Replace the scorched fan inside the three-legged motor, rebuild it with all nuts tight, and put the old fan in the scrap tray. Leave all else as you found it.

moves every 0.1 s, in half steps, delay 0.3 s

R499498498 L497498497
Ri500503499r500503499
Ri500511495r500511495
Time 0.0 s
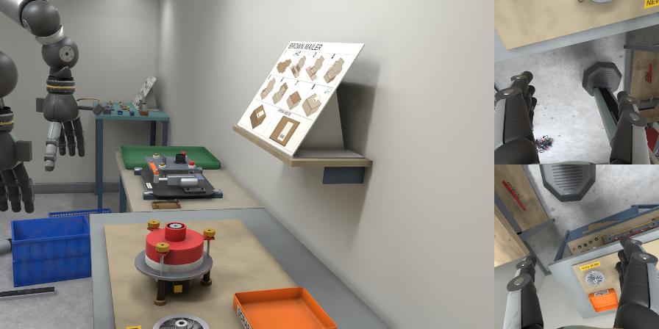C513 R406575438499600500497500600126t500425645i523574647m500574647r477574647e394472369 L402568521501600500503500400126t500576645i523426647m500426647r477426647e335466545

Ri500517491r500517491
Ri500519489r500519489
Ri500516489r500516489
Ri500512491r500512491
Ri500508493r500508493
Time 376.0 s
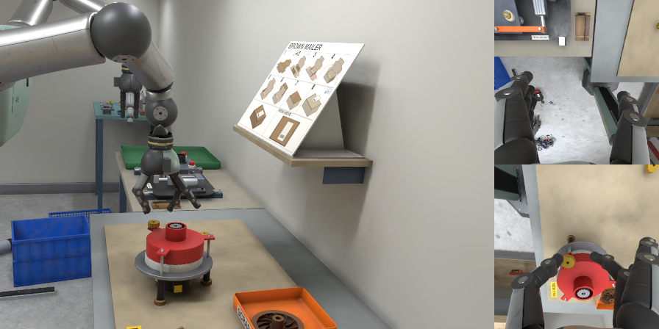C513 R458600540500600500580500560052t500465645i523597634m500534647r477593637e451497470 L410563657501600500524500403126t500576645i523426647m500426647r477426647e340462665

R517544602501444498500e501534608
R517548602501444498500r500503497
R518550599500446500500r500504496
R517550596502448501500
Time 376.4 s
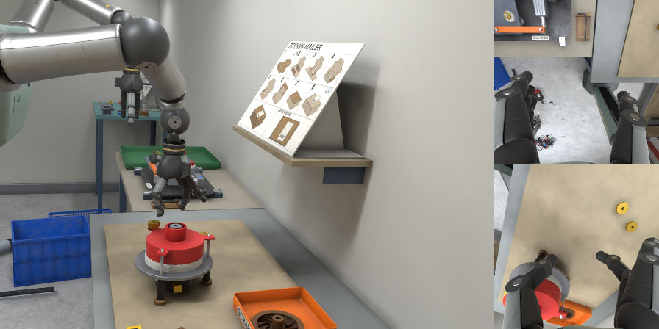C513 R462609561500600500552500585062t500459645i523601631m500539647r477600632e453503495 L410563657501600500524500403126t500576645i523426647m500426647r477426647e340462665

R513546580502456499500r500503498
R509542563501464498500
R506536537501478498500r500503497
R503530518502490499500r500502498
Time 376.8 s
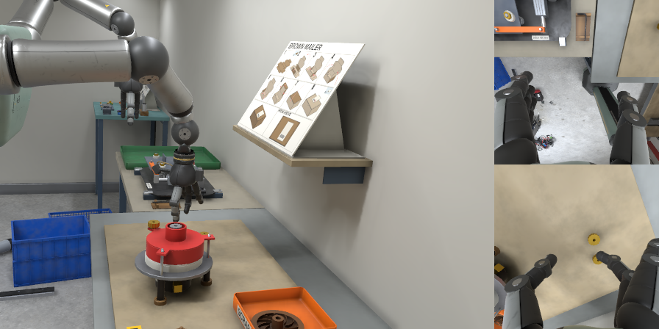C513 R466620582499600500517500599062t500459645i523602629m500539647r477600632e448511518 L410564657501600500524500403126t500576645i523426647m500426647r477426647e340462665

R501516502502496499500r500501499
hold
hold
hold
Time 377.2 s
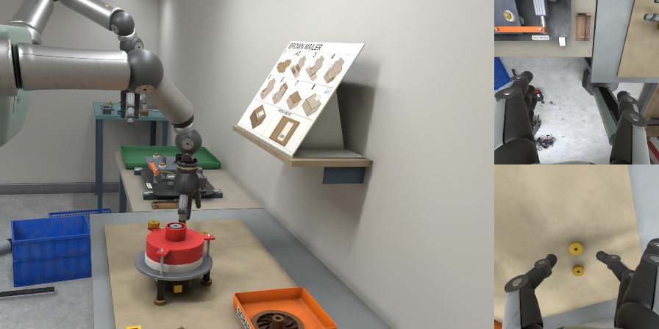C513 R467626588500600500505500600062t500459645i523602629m500539647r477603629e445517525 L410563657501600500524500403126t500576645i523426647m500426647r477426647e340462665

hold
R499516496500520500500t500503500m500496500
R500532494500538500500t500507500m500493500
R499532496500530500500t500510500m500490500
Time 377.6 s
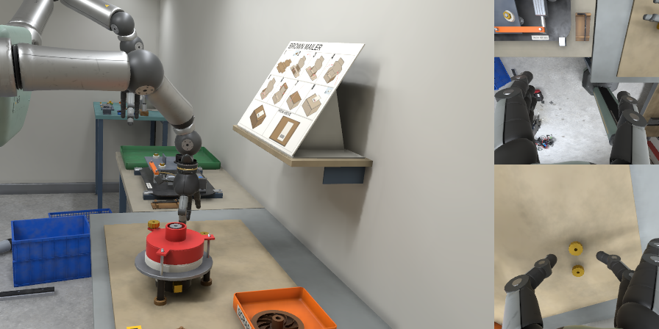C513 R467626588500600500505500600062t500459645i523602629m500539647r477603629e445517525 L410563657501600500524500403126t500576645i523426647m500426647r477426647e340462665

R499524496500514500500t500512500m500489500
R499516496t500512500m500488500
R497510497t500512500m500488500
Rt500512500m500489500
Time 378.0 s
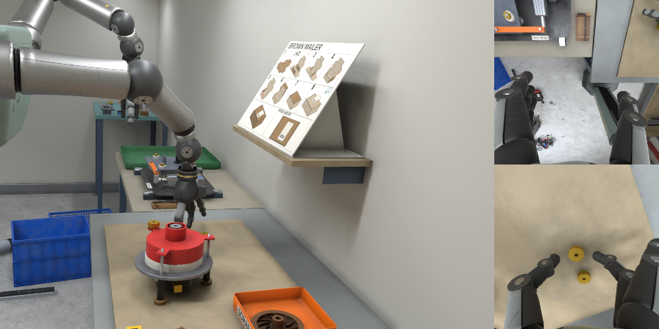C513 R467633587500600500526500597041t500469645i523602629m500528647r477603629e444523526 L410563657501600500524500403126t500576645i523426647m500426647r477426647e340462665

Rt500505500m500495500
Rt500501500
Rt500505498i500499501m500490496r500498502
Rt500511496i500496503m500482493r500494505
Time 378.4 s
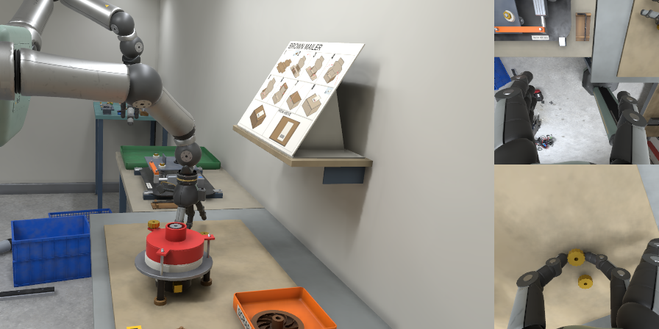C513 R467634587500600500525500597024t500478645i523602629m500520647r477603629e444524526 L410563657501600500524500403126t500576645i523426647m500426647r477426647e340462665

Rt500515494i500493506m500477490
Ri500494505r500494505
Rt500515494i500494505m500478490r500494505
R499496498i500494505r500493505
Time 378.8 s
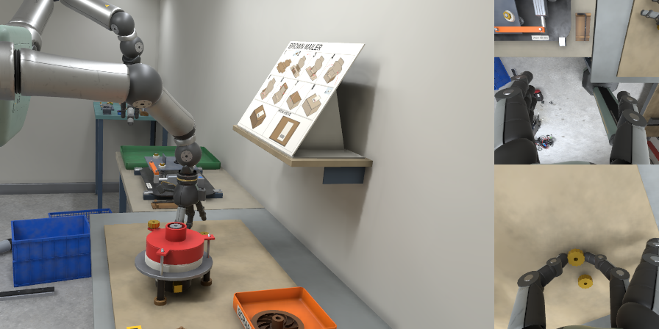C513 R467634587500600500525500597021t500479645i523599633m500517646r477598633e444524526 L410563657501600500524500403126t500576645i523426647m500426647r477426647e340462665

R499486498i500494504r500493505
R500474494501498498500
R505460474500488500500t500514495i500496502r500494504
R512448451500476500500i500495503
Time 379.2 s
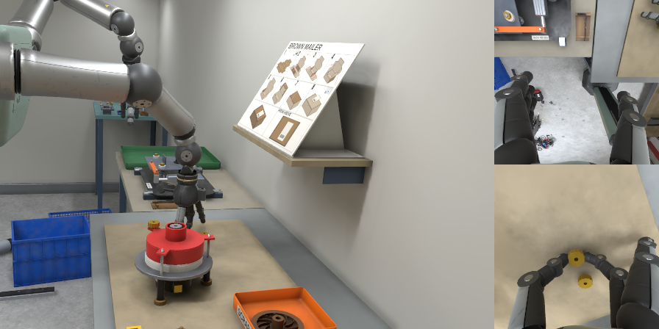C513 R467633588500600500525500597020t500480644i523590639m500517646r477590639e444524526 L410563657501600500524500403126t500576645i523426647m500426647r477426647e340462665

R518440428500462500500i500494503r500497501
R523438411499452502500e523432425
R527438402499446502500i500496502r500499500e516426421
R528438400500444500500i500495502r500496502
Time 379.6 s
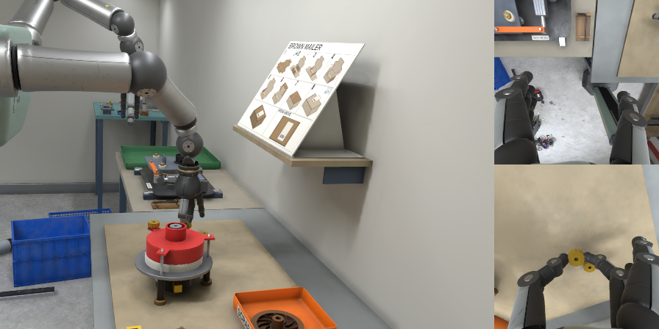C513 R470623578501600500508500600020t500479644i523585642m500517646r477585642e449514515 L410563657501600500524500403126t500576645i523426647m500426647r477426647e340462665

R527440397498442499500r500494503
R529442398498442501500e501460413
R530444394498442501500e498470410
R530446394499442502500e492470410
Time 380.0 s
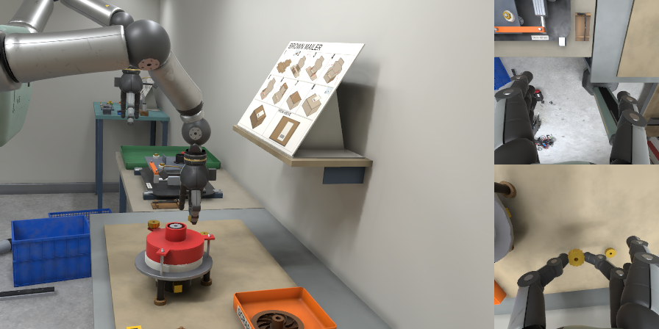C513 R476610557501600501466500594020t500479644i523579644m500517646r477582644e451498496 L410563657501600500524500403126t500576645i523426647m500426647r477426647e339462665

R529448396500442500500e489480414
R529452398498442499500e487488420
R526460408498448499500e486496430
R522472423498456501500e488498447
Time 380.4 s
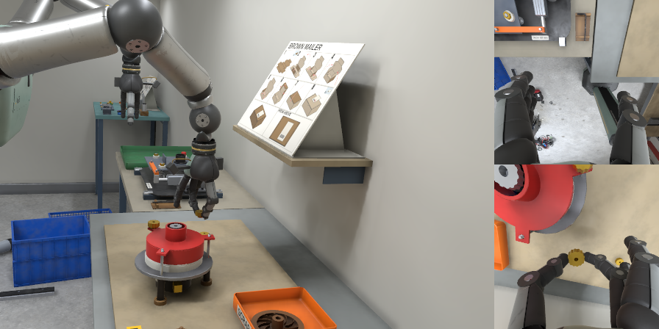C513 R484597532500600501425500567020t500479644i523579645m500517646r477579645e450492475 L410563657501600500524500403126t500576645i523426647m500426647r477426647e339462665

R513492447498470499500e493500473
R508506471498484499500
R501508488500494500500
R499502498500498500500
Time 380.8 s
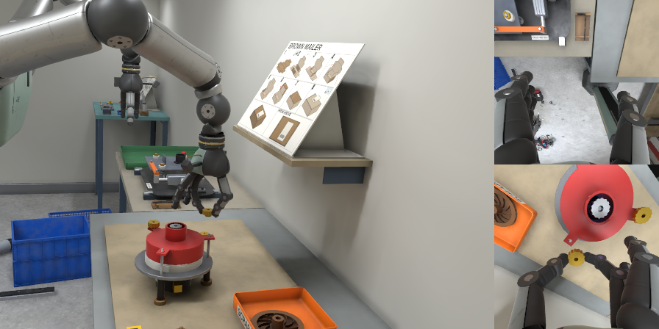C513 R488592518500600500410500544020t500479644i523579645m500517646r477579645e447491462 L410563656501600500524500403126t500576645i523426647m500426647r477426647e339462665

hold
hold
R499498498
hold
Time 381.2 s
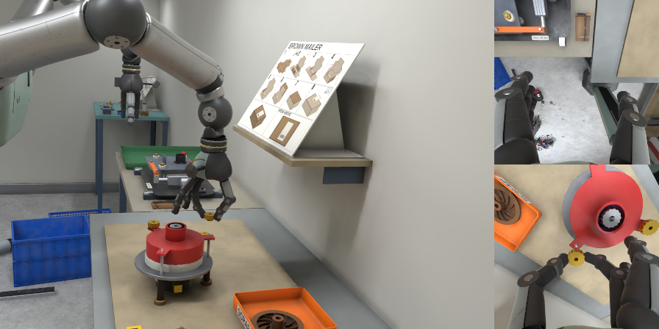C513 R489594516500600500409500541020t500479644i523579645m500517646r477579645e447491461 L410563657501600500524500403126t500576645i523426647m500426647r477426647e339462665

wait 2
R498514499
R498530499e511528505
R498532499e512534503
R499526498e508528500
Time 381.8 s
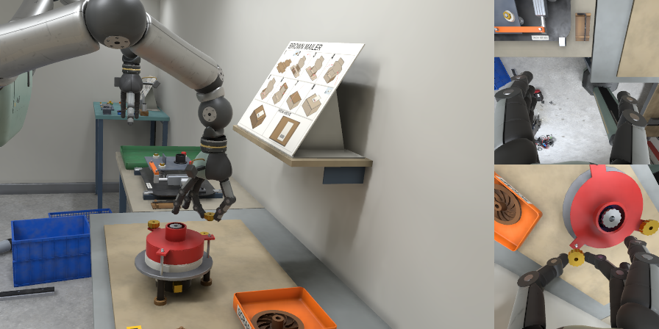C513 R489594516500600500409500542020t500479644i523579645m500517646r477579645e447492462 L410563657501600500524500403126t500576645i523426647m500426647r477426647e340462665

R499516498e506520502
R499508498
R497506497
R497504497
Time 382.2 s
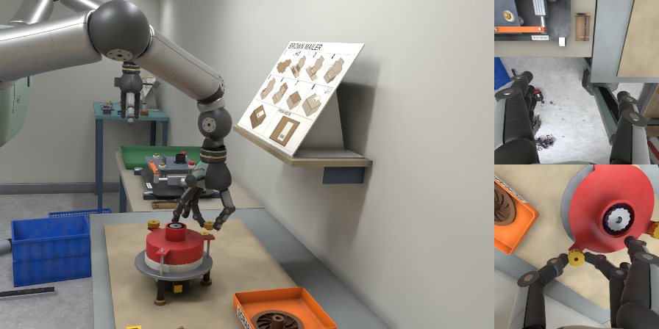C513 R489601516500600500409500541020t500479644i523579645m500517646r477579645e449497461 L410563657501600500524500403126t500576645i523426647m500426647r477426647e339462665

R498504499
hold
hold
R499498498
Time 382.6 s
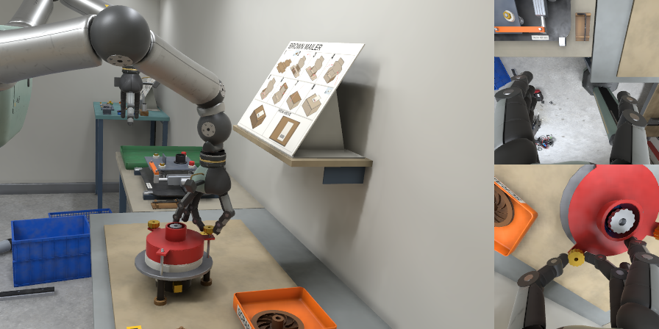C513 R489602516500600500409500542020t500479644i523579645m500517646r477579645e449498461 L410563657501600500524500403126t500576645i523426647m500426647r477426647e339462665

hold
hold
R499498498500516500500t500515495i500499501m500476490r500499500
R499500498500534500500
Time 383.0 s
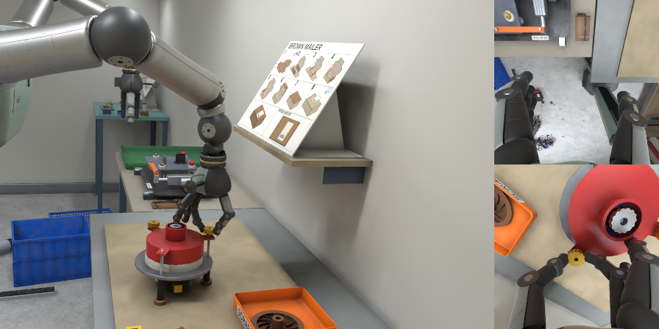C513 R489603517500600500409500542020t500479644i523579645m500517646r477579645e449499461 L410563657501600500524500403126t500576645i523426647m500426647r477426647e339462665

R498500499500552500500
R498500499501568498500
R497500497501584498500
R498500499502596501500e503518497
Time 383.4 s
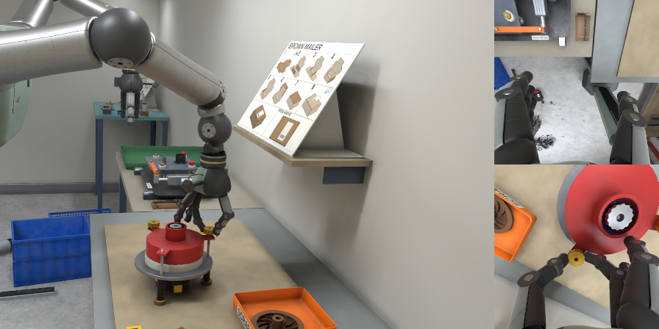C513 R489603516500600500418500557020t500480644i523578645m500518647r477578645e449500461 L410563657501600500524500403126t500576645i523426647m500426647r477426647e339462665

R498500499502604501500
R498498499501604498500
R498498499501604498500e501504502
R499498498502606501500e501498504
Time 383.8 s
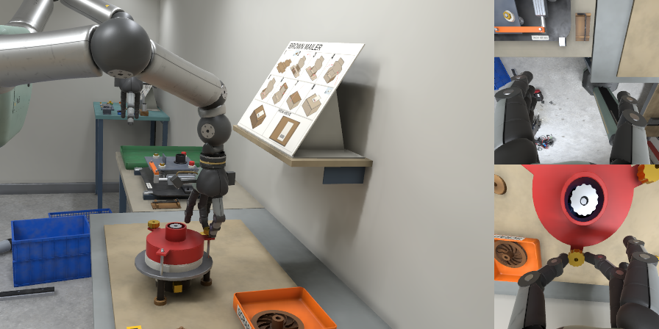C513 R489603517500600500480500598020t500479645i523578645m500517646r477578645e450504459 L410563657501600500524500403126t500576645i523426647m500426647r477426647e339462665

R498498499502602501500e502494509
R498498499500602500500e502494509
R498496499501602498500e501498504
R499496498502606499500e501498504
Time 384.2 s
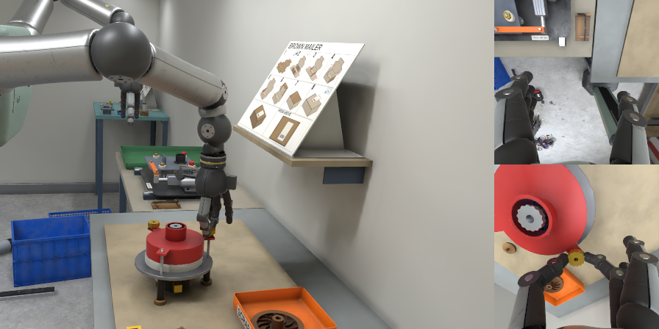C513 R489603517500600500547500588020t500479645i523578645m500517646r477578645e450505459 L410563657501600500524500403126t500576645i523426647m500426647r477426647e339462665

R499494498502606501500
R498494499502598501500
R498494499500560500500
hold
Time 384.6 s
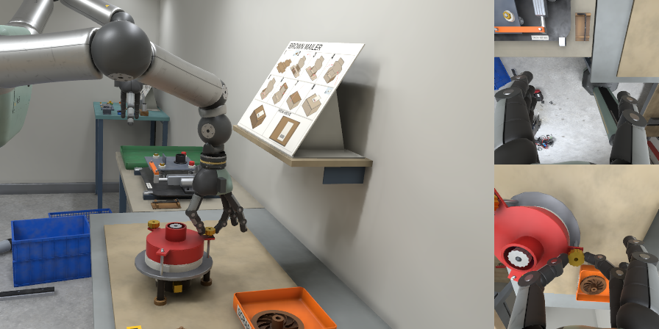C513 R489603517500600500598500520020t500479645i523578645m500517647r477578645e450505459 L410563657501600500524500403126t500576645i523426647m500426647r477426647e339462665

hold
R498496499501500498500
hold
hold
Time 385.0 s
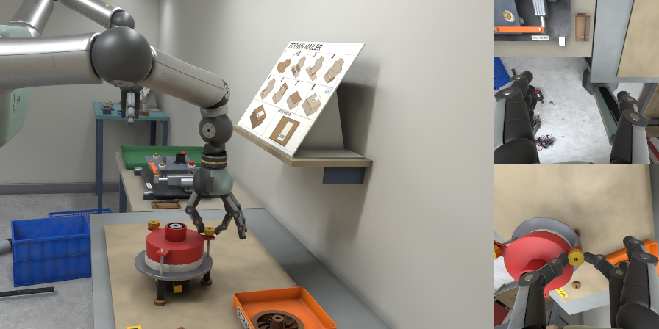C513 R490603517500600500600500494020t500479645i523578645m500517647r477578645e450507459 L410563657501600500524500403126t500576645i523426647m500426647r477426647e339462665

R498496499500496500500t500512496m500482493
R498496499500490500500t500504499m500494498
R499496498500480500500t500499500m500501500e500490506
R499496498500464500500
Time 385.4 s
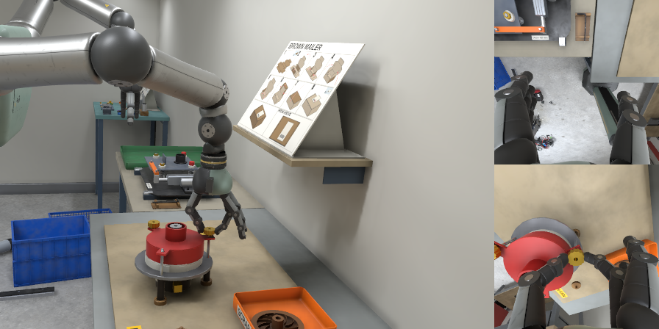C513 R490603517500600500600500495020t500479645i523578645m500517647r477578645e450507459 L410563657501600500524500403126t500576645i523426647m500426647r477426647e339462665

R497496497500430500500
R497498497500402500500t500500499m500501500e499482510
R499500498498388501500t500498500m500503500
R498500499498386499500t500497500
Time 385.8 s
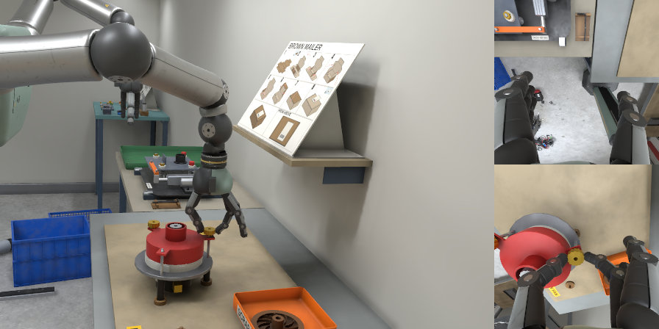C513 R490602517500600500599500516024t500477645i523578645m500519647r477578645e450504459 L410563657501600500524500403126t500576645i523426647m500426647r477426647e339462665

R496500499500384500500t500497500e499478512
R496500499500386500500t500498500i500505498m500502500r500505498
R496500499498386499500t500501500i500514492r500514492e502494509
R497500497498384499500t500501500i500517489r500517491
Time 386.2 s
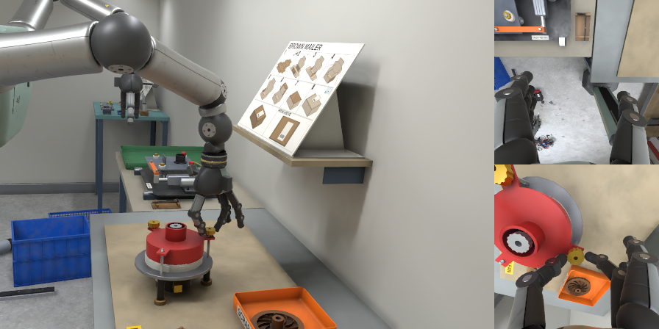C513 R489603517500600500544500590029t500475645i523578645m500522647r477578645e449499461 L410563657501600500524500403126t500576645i523426647m500426647r477426647e339462665

R499500498499384502500i500516489r500516490e501504502
R499498498499384502500i500512491r500511492
R497500497498386499500i500508494r500507494e501504502
R496498499499392498500
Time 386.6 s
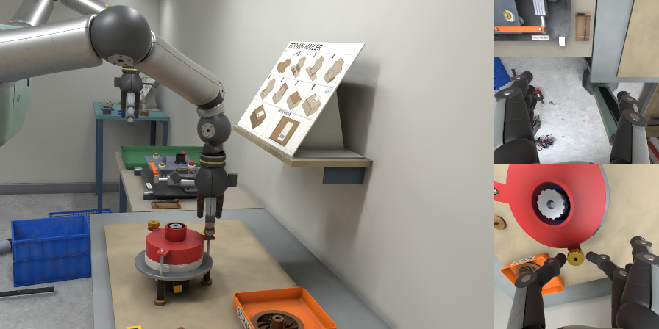C513 R489603517500600500471500596030t500475645i523592637m500523647r477593637e449498462 L410563657501600500524500403126t500576645i523426647m500426647r477426647e340462665

R497500497500434500500i500502498r500504496
R499498498500476500500i500501499
hold
R498498499
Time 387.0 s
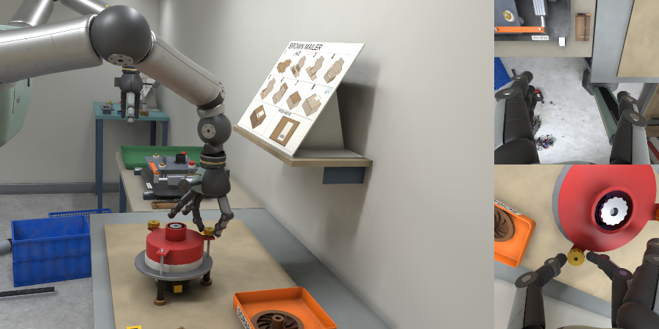C513 R489603517500600500410500543030t500475645i523602630m500523647r477599632e449497462 L410563657501600500524500403126t500576645i523426647m500426647r477426647e339462665

hold
hold
R499498498500504500500t500504500m500495499
R499498498500510500500t500505500m500494499
R499498498500518500500t500505500m500494500
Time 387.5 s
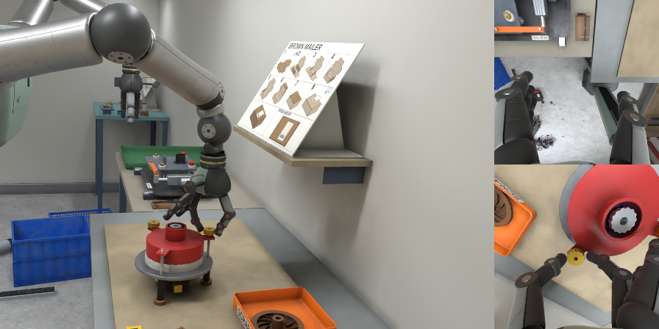C513 R489603517500600500409500542030t500475645i523603629m500523647r477599632e449497462 L410563657501600500524500403126t500576645i523426647m500426647r477426647e339462665

R499498498500530500500t500501500m500498500
R499498498500564500500t500506498i500498502m500491497r500503498
R498500499502598499500t500512495i500494505m500482492r500499500
R499500498502612499500t500516494m500476489r500496503
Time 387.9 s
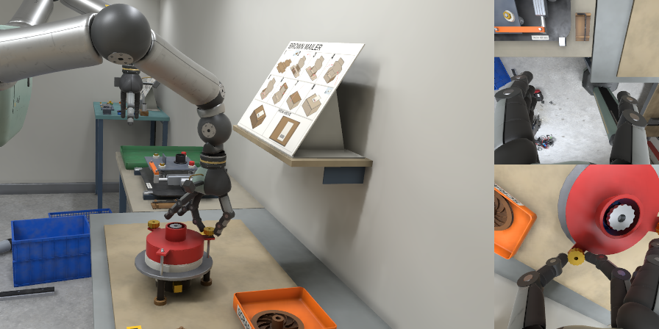C513 R489603517500600500416500554024t500478645i523603629m500519647r477599632e449498462 L410563657501600500524500403126t500576645i523426647m500426647r477426647e339462665

R499498498502614501500i500494505r500494505e503520497
R499498498502616501500t500515494i500494505m500477490r500494505
R499498498500616500500i500494505r500493505e503512503
R499498498500618500500i500493505e501502502
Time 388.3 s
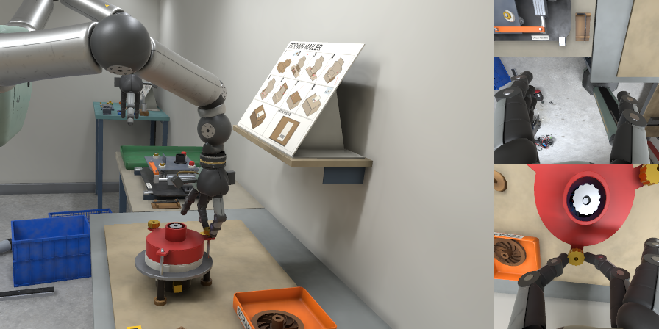C513 R489603517500600500470500595020t500480644i523598633m500517646r477597634e450503460 L410563657501600500524500403126t500576645i523426647m500426647r477426647e339462665

R499498498501614498500r500495503e501498504
R499498498502616499500r500495503e501498504
R499498498502618499500i500497501r500495503
R499498498502616501500i500497502r500495503
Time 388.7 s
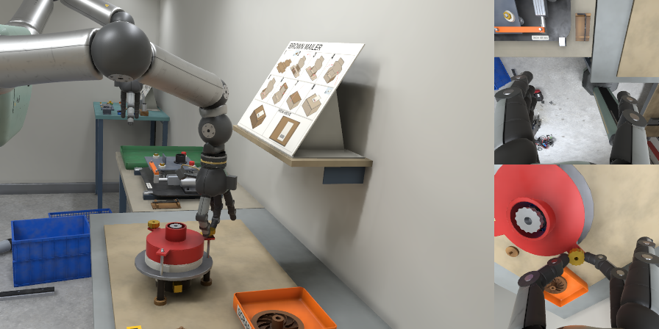C513 R489603517500600500553500585020t500480644i523590639m500518646r477590639e450504459 L410563657501600500524500403126t500576645i523426647m500426647r477426647e339462665

R501498498502608501500i500496502e502518499
R499498498500568500500i500496502
R499498498500524500500
Ri500497501
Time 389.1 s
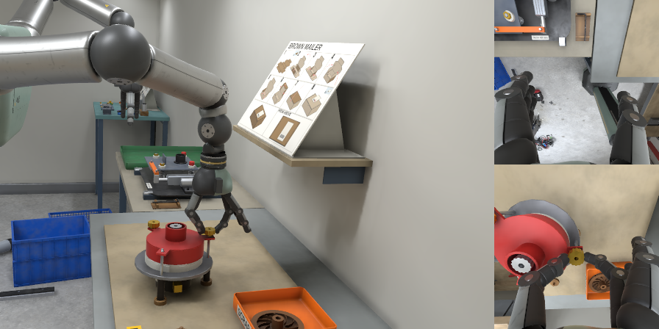C513 R489603517500600500599500513020t500480644i523587641m500517646r477584643e450507458 L410563657501600500524500403126t500576645i523426647m500426647r477426647e340462665

Ri500497501r500499500
Rt500512496m500483493
R499498498501496498500t500504499i500501500m500494498
R499498498501490498500t500499500i500502499m500501500r500501500
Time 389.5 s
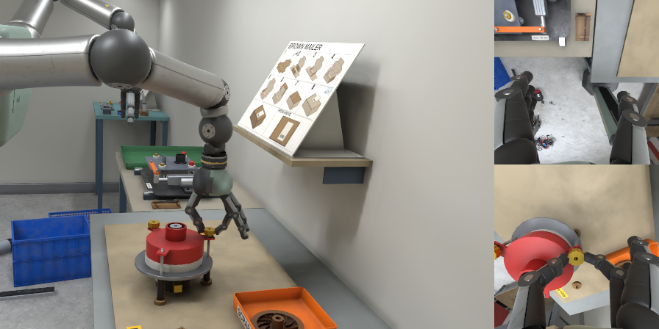C513 R490603517500600500600500493020t500480644i523581644m500517646r477583643e450508458 L410563657501600500524500403126t500576645i523426647m500426647r477426647e340462665

R499498498500478500500i500502499
R499498498498464499500
R498498499498432499500t500499500m500501500
R498498501500400500500t500498500m500502500e501480513
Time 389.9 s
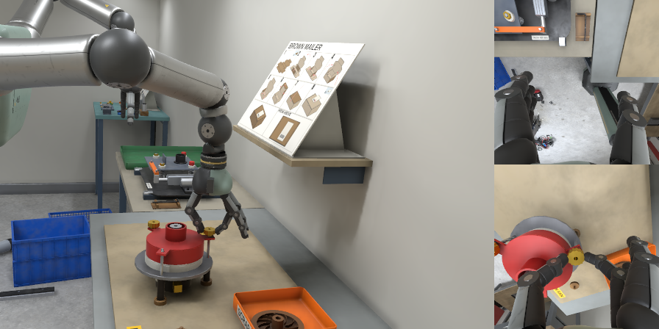C513 R490603516500600500600500502023t500478645i523582643m500519646r477583643e450507458 L410563657501600500524500403126t500576645i523426647m500426647r477426647e340462665

R498498501499390502500
R496498499498386499500
R497500497500386500500i500506497m500502500r500506496e499478512
R499500498500384500500i500511494r500510494
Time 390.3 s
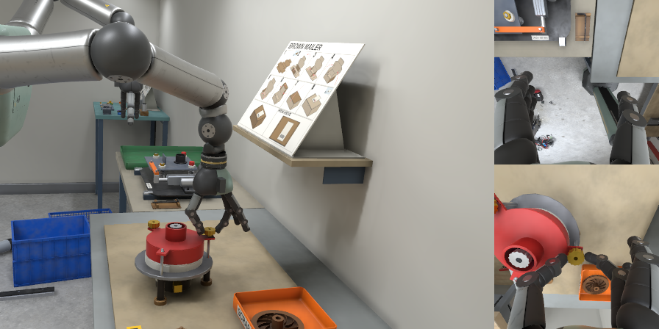C513 R490603517500600500571500570027t500476645i523582643m500521646r477583643e450504460 L410563657501600500524500403126t500576645i523426647m500426647r477426647e340462665

R498498499500386500500i500513491r500514490
R496498499498386499500i500510493m500501500r500512491
R497498497498384499500r500508493e502494509
R498498499500384500500i500505496e501502502
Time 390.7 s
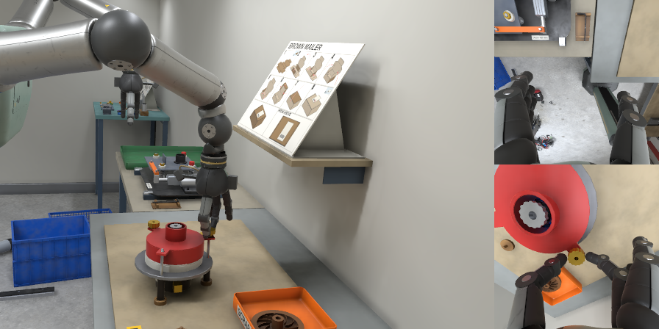C513 R490603517500600500503499600029t500476645i523594637m500522646r477593637e449499461 L410563657501600500524500403126t500576645i523426647m500426647r477426647e339462665

R497500497499386502500i500504497r500506495e502502507
R497498497498394499500i500504496r500506495e501500504
R499496498498432499500i500504496r500504496
Rr500503497
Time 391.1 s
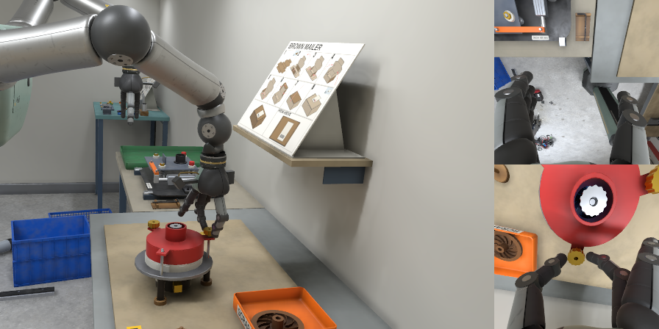C513 R489603517500600500426500567029t500476645i523599633m500523646r477598634e449498462 L410563657501600500524500403126t500576645i523426647m500426647r477426647e340462665

hold
hold
R498500499500504500500t500503500m500497500
R498500499502508499500t500505500m500495500
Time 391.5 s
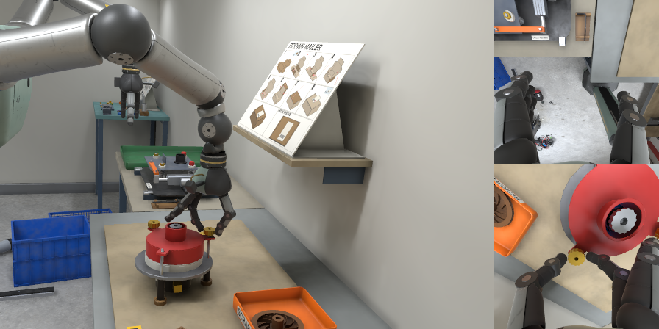C513 R489603517500600500409500542029t500476645i523598633m500523646r477602629e449498462 L410563657501600500524500403126t500576645i523426647m500426647r477426647e339462665

R498500499502516499500
R497500497500530500500t500505500m500495500
R497500497500566500500t500503499m500496499r500500501
R498500499500598500500t500509497i500502499m500487495r500495504
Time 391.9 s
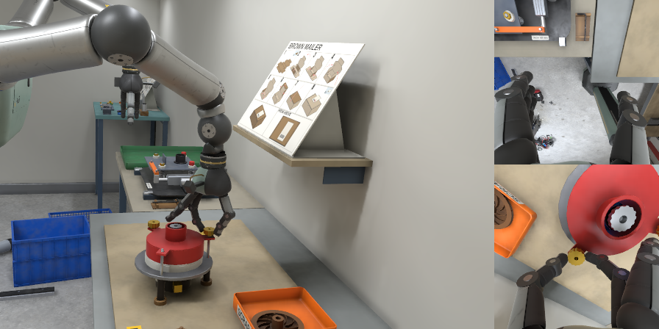C513 R489603517500600500414500550023t500478645i523598633m500519647r477603629e449498461 L410563657501600500524500403126t500576645i523426647m500426647r477426647e339462665

R498500499502614501500t500515494i500498501m500479490r500494505
R498498499502616499500t500516494i500495504m500477490r500492507e503520497
R499498498501618498500t500517493i500494505r500495504
R499498498502616501500t500516494i500493505r500496503e503506505
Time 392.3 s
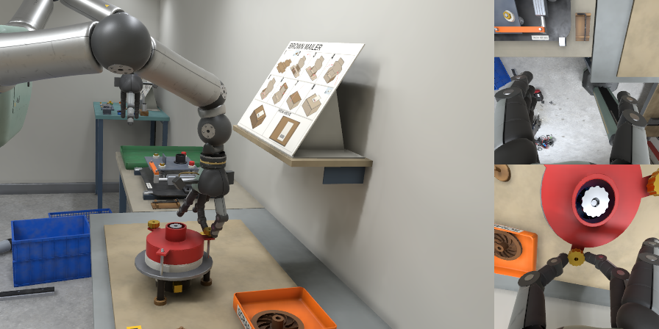C513 R489603517500600500459500591020t500479645i523598633m500517646r477597634e450503460 L410563657501600500524500403126t500576645i523426647m500426647r477426647e339462665

R499498498502618501500i500494504r500496503
R498498499501618498500i500496503m500477490e502500507
R499498498501618498500i500495503e501498504
R499498498502616499500
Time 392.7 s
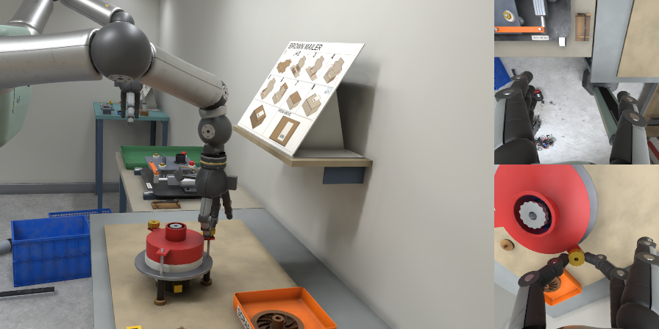C513 R489603517500600500544500590020t500480645i523590639m500518646r477591639e450505459 L410563657501600500524500403126t500576645i523426647m500426647r477426647e339462665

R499498498502616501500i500498501r500499501e502510501
R499498498502606501500i500498501e502500507
R499498498500566500500i500497501
R499498498501524498500
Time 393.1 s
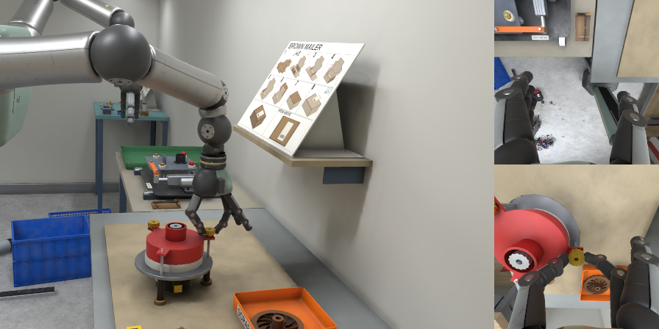C513 R489603517500600500597500523020t500480645i523586642m500518646r477589640e450506459 L410563657501600500524500403126t500576645i523426647m500426647r477426647e339462665

Ri500497502
Ri500496502
R499498498500498500500t500512496m500482494
R499498498500496500500t500504499i500500499m500494498
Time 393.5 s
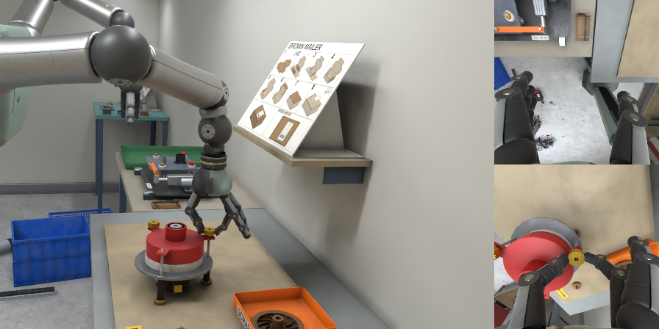C513 R489603517500600500600500493020t500480645i523583643m500518646r477589640e450506459 L410563657501600500524500403126t500576645i523426647m500426647r477426647e340462665

R499498498500490500500t500499500i500503498m500501500
R499498498500478500500
R498500499500464500500t500499500e501490511
R498500499500432500500m500501500
